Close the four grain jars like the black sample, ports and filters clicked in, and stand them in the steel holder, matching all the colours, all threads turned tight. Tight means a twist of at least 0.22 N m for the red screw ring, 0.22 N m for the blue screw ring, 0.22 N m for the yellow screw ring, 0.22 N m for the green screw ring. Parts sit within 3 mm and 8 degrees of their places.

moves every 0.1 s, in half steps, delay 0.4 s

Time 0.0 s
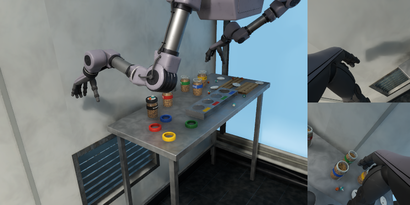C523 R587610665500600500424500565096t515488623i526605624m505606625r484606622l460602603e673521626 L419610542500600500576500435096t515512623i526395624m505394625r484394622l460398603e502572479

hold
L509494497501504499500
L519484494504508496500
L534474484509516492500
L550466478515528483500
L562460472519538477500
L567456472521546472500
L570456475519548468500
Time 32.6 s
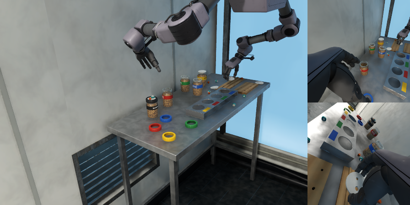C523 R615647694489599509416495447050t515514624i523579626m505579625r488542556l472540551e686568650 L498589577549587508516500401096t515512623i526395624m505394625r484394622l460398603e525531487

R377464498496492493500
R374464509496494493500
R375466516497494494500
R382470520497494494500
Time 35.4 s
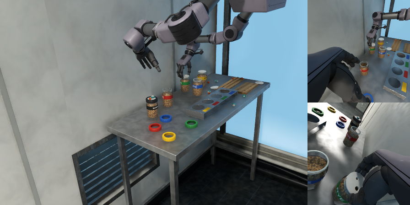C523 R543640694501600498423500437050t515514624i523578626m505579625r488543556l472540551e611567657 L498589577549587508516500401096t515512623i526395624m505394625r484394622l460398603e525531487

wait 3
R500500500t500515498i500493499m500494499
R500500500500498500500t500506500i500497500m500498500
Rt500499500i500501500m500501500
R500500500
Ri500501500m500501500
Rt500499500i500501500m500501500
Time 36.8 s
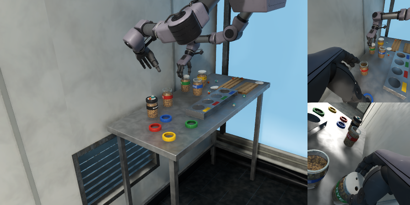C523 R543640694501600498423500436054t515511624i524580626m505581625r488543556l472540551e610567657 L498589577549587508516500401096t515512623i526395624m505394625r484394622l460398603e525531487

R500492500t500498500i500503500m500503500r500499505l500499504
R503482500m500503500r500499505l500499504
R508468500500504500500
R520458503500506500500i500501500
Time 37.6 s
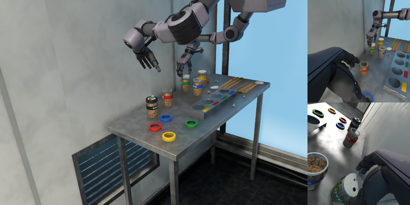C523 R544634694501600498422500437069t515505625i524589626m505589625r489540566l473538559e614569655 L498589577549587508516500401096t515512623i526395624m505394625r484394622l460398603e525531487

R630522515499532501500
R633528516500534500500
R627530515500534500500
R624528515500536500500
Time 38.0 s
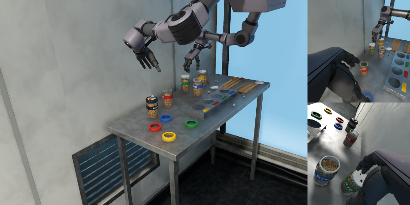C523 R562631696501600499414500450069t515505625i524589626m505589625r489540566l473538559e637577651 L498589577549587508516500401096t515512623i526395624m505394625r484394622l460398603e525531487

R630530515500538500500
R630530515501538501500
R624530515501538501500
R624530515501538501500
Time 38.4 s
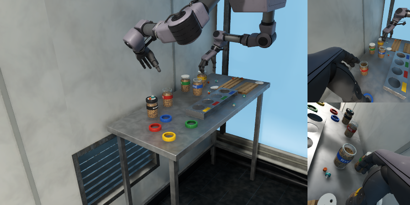C523 R589636699500600498404499472069t515505625i524589626m505589625r489540566l473538559e668574651 L497589577549587508516500401096t515512623i526395624m505394625r484394622l460398603e525531487

R627530515500536500500
R630530515501536499500
R624528515503536500500
R625530514503534500500
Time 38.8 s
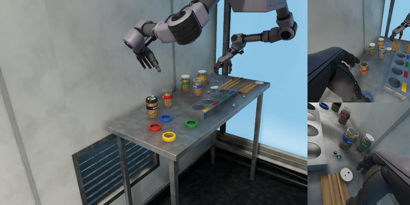C523 R616643703499600499400499500069t515505625i524589626m505589625r489540566l473538559e695562651 L498589577549587508516500401096t515512623i526395624m505394625r484394622l460398603e525531487

R627530515501532499500
R620528517500530500500
R607526515500526500500
R587520511501520499500
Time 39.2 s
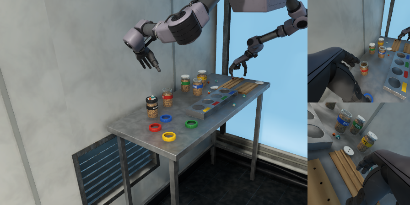C523 R643649706498600500404499527069t515505625i524589626m505589625r489540566l473538559e709548653 L497589577549587508516500401096t515512623i526395624m505394625r484394622l460398603e525531487

R568516508501514499500
R552512506500510500500
R530506505
R513502502
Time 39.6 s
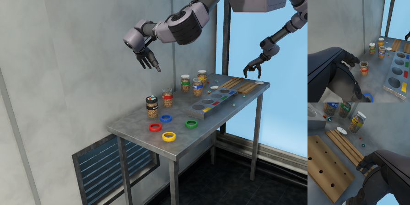C523 R666654709499600501411498545069t515505625i524589626m505589625r489540566l473538559e714541658 L498589577549587508516500401096t515512623i526395624m505394625r484394622l460398603e525531487

hold
R500500500500502500500
hold
hold
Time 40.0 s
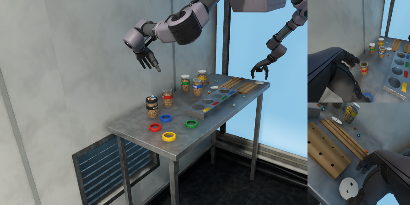C523 R676656710499600501414498551069t515505625i524589626m505589625r489540566l473538559e714539661 L498589577549587508516500401096t515512623i526395624m505394625r484394622l460398603e525531487

R499508499
R499514499
R499520499
R501522501499498499500
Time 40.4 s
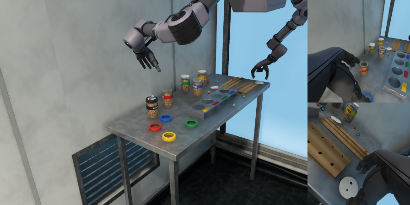C523 R676656710499600501414498551069t515505625i524589626m505589625r489540566l473538559e714538661 L498589577549587508516500401096t515512623i526395624m505394625r484394622l460398603e525531487

R500526500
R500526500t500501500i500499500m500498500
R500524500t500504500i500496500m500495500
R500518500
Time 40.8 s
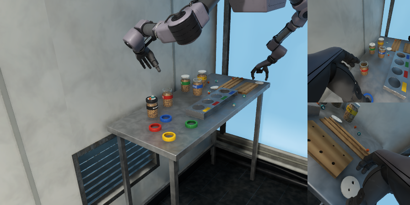C523 R676659710499600501414498551069t515505625i524589626m505589625r489540566l473538559e712543659 L498589577549587508516500401096t515512623i526395624m505394625r484394622l460398603e525531487

R500510500t500504500i500496500m500495500
Rt500504500i500496500m500495500
Ri500496500m500495500
Rt500504500i500496500m500495500
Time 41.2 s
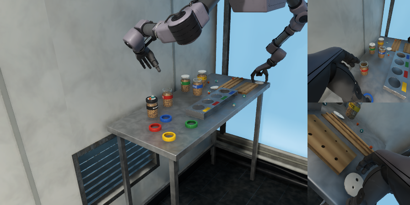C523 R676665710499600500414499551065t515507625i524587626m505586625r489540566l473538559e708548658 L498589577549587508516500401096t515512623i526395624m505394625r484394622l460398603e525531487

Rt500504500i500495500m500495500
Rt500505500i500495500m500495500
Ri500495500m500495500
Rt501500500i499494500m500501500
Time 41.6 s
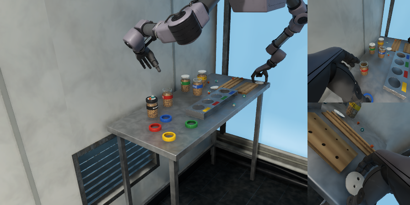C523 R676665710499600500414499551057t515509624i524582626m505580625r489540566l473538559e708548658 L498589577549587508516500401096t515512623i526395624m505394625r484394622l460398603e525531487

Rt500505500i500498500m500498500
Rt501512499i500496499m500495499r500500498l500500498
Rt501519498i500493499m500492498r500500497
Rt501519498i499492499m500492498l500500497
R499498499t501520498i499490499m500490498r500500497
R496480498500496500500r500500497l500500498
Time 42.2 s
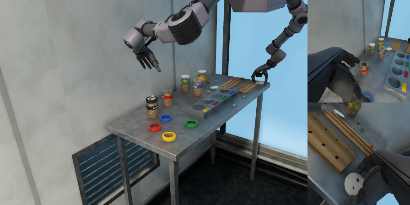C523 R676665710499600501414499551052t515510624i523577626m505577626r489540566l473538559e708548658 L498589577549587508516500401096t515512623i526395624m505394625r484394622l460398603e525531487

R486460497500490500500i499490498l500500498
R459446492500478500500m500490497r500500497l500500498
R428444482500466503500
R402448474500456503500r500501497l500501498
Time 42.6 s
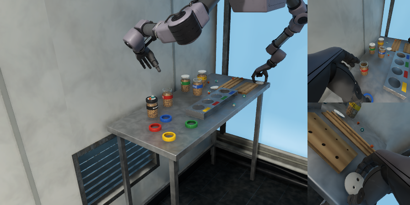C523 R676665710499600500414499551050t515512624i523577626m505576626r489540562l473538556e709547658 L498589577549587508516500401096t515512623i526395624m505394625r484394622l460398603e525531487

R385454471499448501500
R377464468500442500500
R378472469500440500500m500491498r500501498l500501498
R381476469500442500500
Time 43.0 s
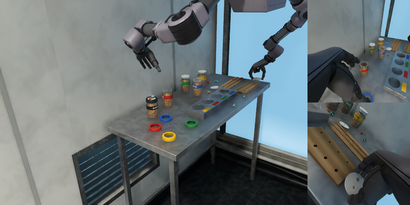C523 R665654707499600500406499533050t514511625i523576625m505576625r489540559l473538554e713540660 L498589577549587508516500401096t515512623i526395624m505394625r484394622l460398603e525531487

R378474469500442500500
R378476469499446501500
R379476471499452501500
R377476468500466500500
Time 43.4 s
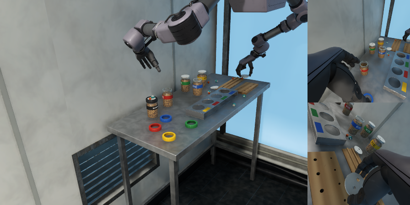C523 R640647701499600500400499492050t514511625i523576625m505576625r488542556l473539552e705551657 L498589577549587508516500401096t515512623i526395624m505394625r484394622l460398603e525531487

R375476466499480499500
R379478468
R377476468
R379476468
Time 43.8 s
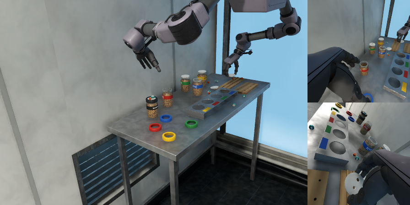C523 R614641694499600499410499456050t514511625i523576625m505576625r488542556l472539551e685568652 L498589577549587508516500401096t515512623i526395624m505394625r484394622l460398603e525531487

R382478468
R395480473
R410482477
R435486484
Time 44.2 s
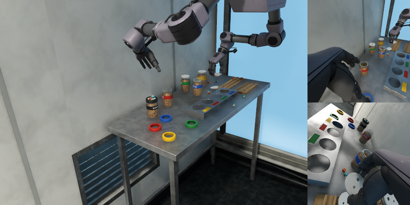C523 R588636687499600499413499451050t514511625i523576625m505576625r488542556l472539551e659578643 L498589577549587508516500401096t515512623i526395624m505394625r484394622l460398603e525531487

R456492489
R478496494501500501500
R490498498
hold
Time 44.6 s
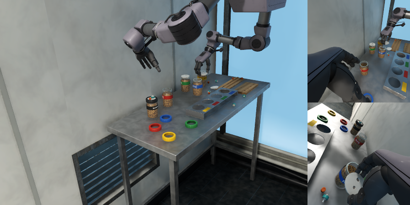C523 R567632682500600498413499452050t514511625i523576625m505576625r488542556l472539551e639579637 L498589577549587508516500401096t515512623i526395624m505394625r484394622l460398603e525531487

R500500500
hold
hold
B500503500
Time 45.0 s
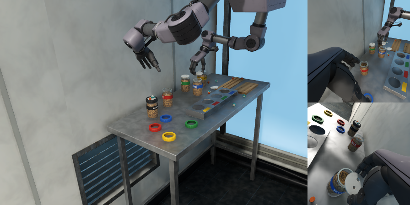C523 R563632681499600499413499451050t514511625i523576625m505576625r488542556l472539551e636579636 L498589577549587508516500401096t515512623i526395624m505394625r484394622l460398603e525531487

B502511500
B504523500
B505536500
B506546500
B508555500
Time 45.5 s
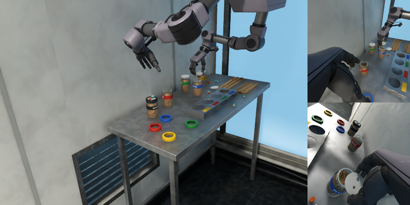C523 R563632681499600499413499451050t514511625i523576625m505576625r488542556l472539551e635579635 L497589577549587508516500401096t515512623i526395624m505394625r484394622l460398603e524531486

B509561500
B509564500
B509565499
Rt503520498r500501500l500501500 B509563499
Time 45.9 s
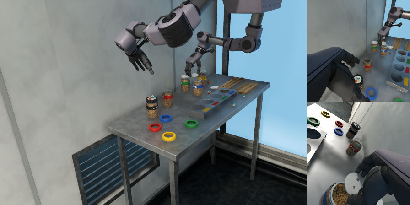C523 R551632670499600499413499452050t514511625i523576625m505576625r488542556l472539551e621579623 L485589566549587508516500401096t515512623i526395624m505394625r484394622l460398603e510531473

B509560500
B508554500
B507546500
B505536500
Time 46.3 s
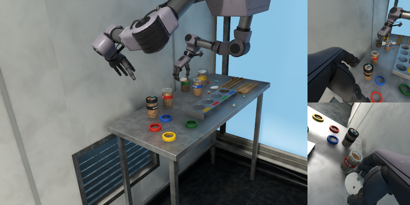C523 R530632652499600499412499452050t514511625i523576625m505576625r488542556l472539551e600579605 L464589548549587508516500401096t515512623i526395624m505394625r484394622l460398603e489531455

B504525500
Rt501520497 B502512500
hold
hold
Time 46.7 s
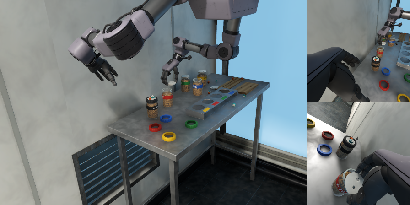C523 R513632637499600499412499452050t516511625i523576625m505576625r488543556l472540551e585579591 L447589534549587508516500401096t515512623i526395624m505394625r484394622l460398603e474531442

hold
hold
hold
R501504501
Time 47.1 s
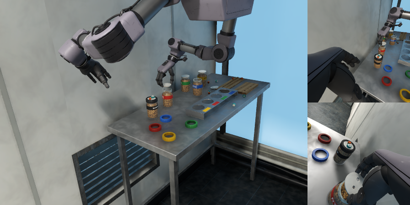C523 R509632635499600499412499452050t516512625i523577625m505576625r488543556l472540551e582579590 L444589531549587508516500401096t515512623i526395624m505394625r484394622l460398603e471531440

R503508503
R503514503
R501518501t500519497
R500514500
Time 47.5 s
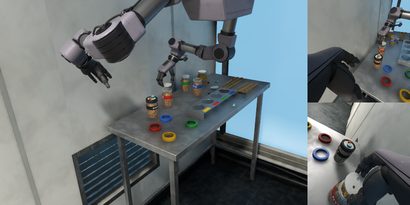C523 R509632635499600499412499452050t515512625i523577625m505576625r488543556l472540551e582579590 L444589531549587508516500401096t515512623i526395624m505394625r484394622l460398603e471531440

hold
hold
hold
R500502500503500500500
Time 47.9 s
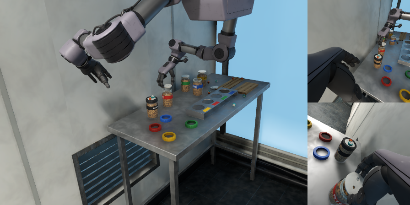C523 R510635635499600499412499452050t515511624i523576625m505576626r488543556l472540551e583579590 L444589531549587508516500401096t515512623i526395624m505394625r484394622l460398603e471531440

R500504500
R500506500503498500500
R500506503503498500500
R499506501
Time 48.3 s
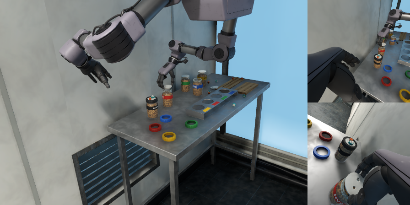C523 R510635635499600500412499452050t514511624i523576625m505576626r488543556l472540551e583579590 L444589531549587508516500401096t515512623i526395624m505394625r484394622l460398603e471531440

R500508500
R500512500
R500512500
R500510500
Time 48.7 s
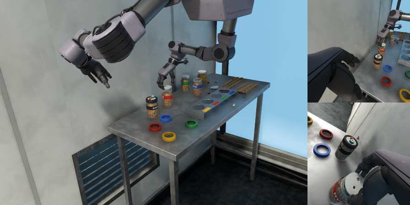C523 R510636635499600501413500451050t514511624i523576625m505576626r488543556l472540551e582579590 L444589531549587508516500401096t515512623i526395624m505394625r484394622l460398603e471531440

R500510500
R500510500
Rt503519498m500490497
R500500500
